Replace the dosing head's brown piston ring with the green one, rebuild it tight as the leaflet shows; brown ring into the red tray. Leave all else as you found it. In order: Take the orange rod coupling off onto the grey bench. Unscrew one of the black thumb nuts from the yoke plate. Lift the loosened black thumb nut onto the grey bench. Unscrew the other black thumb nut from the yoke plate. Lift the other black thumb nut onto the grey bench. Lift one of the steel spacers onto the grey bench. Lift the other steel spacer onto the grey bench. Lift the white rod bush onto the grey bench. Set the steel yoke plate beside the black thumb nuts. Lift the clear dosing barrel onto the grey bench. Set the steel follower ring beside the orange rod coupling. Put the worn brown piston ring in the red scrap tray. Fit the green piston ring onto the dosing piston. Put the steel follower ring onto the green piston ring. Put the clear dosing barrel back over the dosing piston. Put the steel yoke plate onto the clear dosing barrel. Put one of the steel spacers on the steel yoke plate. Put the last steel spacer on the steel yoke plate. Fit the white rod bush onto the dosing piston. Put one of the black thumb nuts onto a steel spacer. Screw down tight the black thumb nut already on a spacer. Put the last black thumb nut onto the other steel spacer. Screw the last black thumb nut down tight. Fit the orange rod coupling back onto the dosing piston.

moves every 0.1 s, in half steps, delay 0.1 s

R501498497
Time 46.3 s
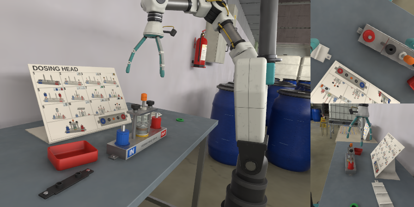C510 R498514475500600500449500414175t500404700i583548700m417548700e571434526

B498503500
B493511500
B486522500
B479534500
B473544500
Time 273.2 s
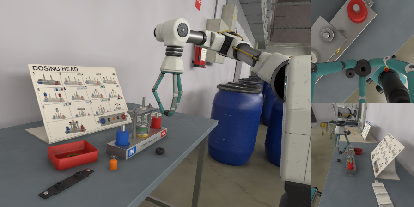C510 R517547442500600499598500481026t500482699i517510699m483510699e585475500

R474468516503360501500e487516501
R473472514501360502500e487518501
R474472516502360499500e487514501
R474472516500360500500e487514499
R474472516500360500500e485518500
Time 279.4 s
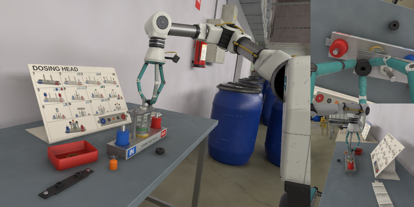C510 R501540454497600495429495430026t500482699i518510699m484510699e583467496

R500496496500498500500t500506498i490496497m508494497
R500494496503488501500t500501500i499500500m500500501
R500492496503448503500t500499500i501500500m499501500e499506503
R500490496502404505500t500499500i501501500m499501500e499516507
R501492497502368505500t500498499i502501499m499501499e498522510
R501494497503352507500t500498500i502501500m498501500
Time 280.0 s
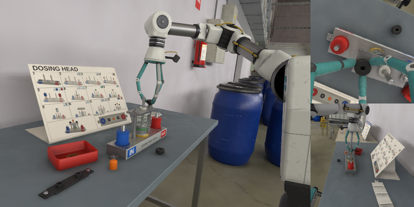C510 R500539454497600495453495412031t500479699i520511699m482511699e582468496

R501496497505346507500t500498500i502501500m498502500
R500496496505344507500t500497500m498501500
R501498497505344507500t500497500m498501500e492526508
R501498497505344507500m498500500
R501498497503344507500
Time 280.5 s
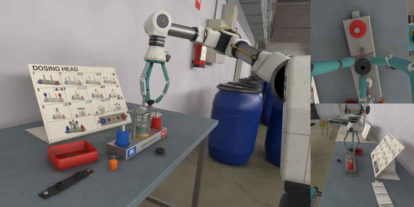C510 R500539454498600495545497411036t500476699i522512699m479513699e581473498

R501498497503344507500
R501498497503344507500
R501498497504344509500e496524506
R501498497504344509500
R501496497506344508500
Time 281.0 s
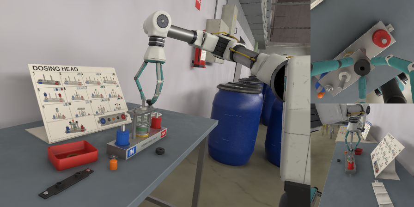C510 R500539454498600495600502497038t500475699i522512699m478513699e580478499

R501498497505344507500
R499498498505344507500e495520504
R500498496505344507500
R500498496503344507500
R500498496503344507500
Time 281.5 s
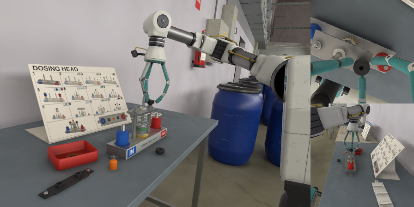C510 R500539454498600496550505587038t500475699i522512699m478513699e578482500

R501498497503344507500e498522505
R501498497503344507500
R501496497505344507500
R501498497505344507500
R501498497505344507500e497520503
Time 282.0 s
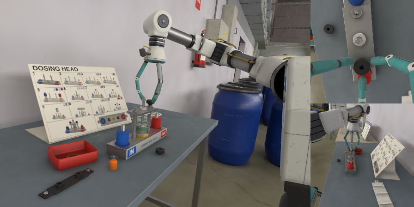C510 R500539454497600495447503585038t500475699i522512699m478513699e577486501

R501502497503344507500
R501504497503352507500
R501506497502392505500
R500504496503438503500
R500500496t500499501i501501501
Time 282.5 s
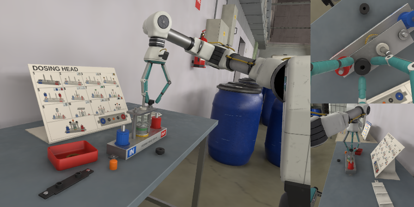C510 R500540454497600495400497495037t500475699i521512699m478513699e576490501

hold
R500498496500498500500i502501501
Ri503501500
hold
hold
